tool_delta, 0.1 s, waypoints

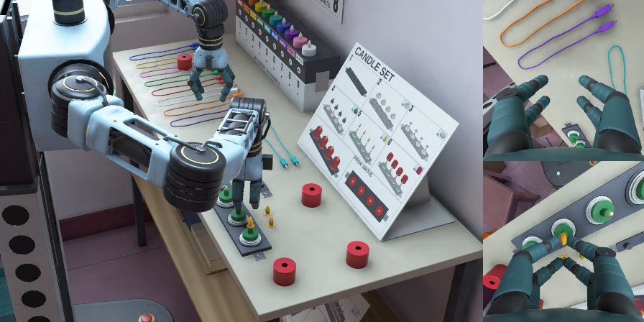R 13 952 1257, 0 100 0, 12 0 99, 7, tips 18 -11 131, 19 12 131, -19 6 129, -19 -7 129. L -76 904 1660, 0 100 0, 100 0 -9, 44, tips 19 30 131, 19 -30 131, -19 -30 131, -19 30 131. Base. Camera 1015, 0 56 83, 100 0 0

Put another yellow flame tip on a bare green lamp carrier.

R500500500500500500509t500496500i500504500m500504500r500495500 L500500500500501500499t500500500i500500500m500501500r500500500 B500500500
